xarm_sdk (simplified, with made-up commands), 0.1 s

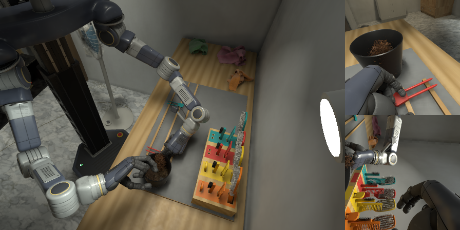R 625 -96 252, 72 51 -47, -37 86 35, 34, tips 15 22 124, 23 71 125, 6 71 125, -10 41 66, -21 39 60. L 507 94 41, -46 -19 -87, -35 94 -2, 18, tips 15 -24 125, 16 -69 125, 6 -43 75, -10 -40 66, -21 -39 59. Base. Camera 815 -242 850, -40 49 -78, 75 66 4
right.set_servo_cartesian([624.7, -96.0, 252.0, 143.5, 53.9, 172.6])
right.set_gripper_position(304)
right.move_thumb(15.0, 22.0, 124.1)
right.move_index(23.2, 71.3, 124.9)
right.move_middle(6.3, 71.2, 125.0)
right.move_ring(-9.8, 40.6, 66.0)
right.move_little(-21.3, 39.1, 59.6)
left.set_servo_cartesian([506.8, 93.9, 41.4, -178.9, -30.0, -160.1])
left.set_gripper_position(156)
left.move_thumb(15.3, -23.6, 124.8)
left.move_index(16.0, -69.1, 125.0)
left.move_middle(6.1, -43.4, 74.6)
left.move_ring(-9.9, -40.0, 66.4)
left.move_little(-21.2, -39.1, 59.2)
base.move(0.0, 0.0, 0.0)

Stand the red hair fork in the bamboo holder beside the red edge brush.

right.set_servo_cartesian([625.1, -95.8, 252.0, 143.5, 53.9, 172.6])
right.move_thumb(14.9, 22.2, 123.9)
right.move_middle(6.3, 71.2, 125.1)
right.move_ring(-9.9, 40.8, 65.4)
right.move_little(-21.2, 39.3, 60.1)
left.set_servo_cartesian([511.9, 93.2, 43.6, -179.2, -29.8, -159.9])
left.set_gripper_position(165)
left.move_thumb(15.4, -23.6, 124.8)
left.move_index(14.0, -71.3, 126.0)
left.move_middle(6.1, -43.3, 74.6)
left.move_ring(-10.0, -40.4, 66.1)
left.move_little(-21.0, -39.1, 59.2)
